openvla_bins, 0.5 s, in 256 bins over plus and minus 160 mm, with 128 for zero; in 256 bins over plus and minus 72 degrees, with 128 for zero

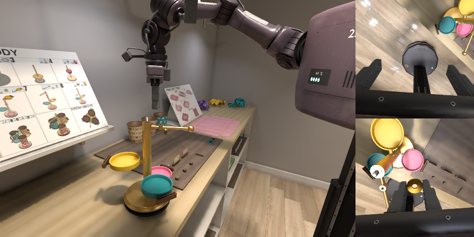R -72 -46 589, -4 95 30, -7 -30 95, 25. L 29 -156 252, -4 96 29, -12 -29 95, 110. Base. Camera 443, 4 -96 -29

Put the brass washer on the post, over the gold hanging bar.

124 141 83 128 128 128 0 128 128 127 128 128 128 255 128 128 128
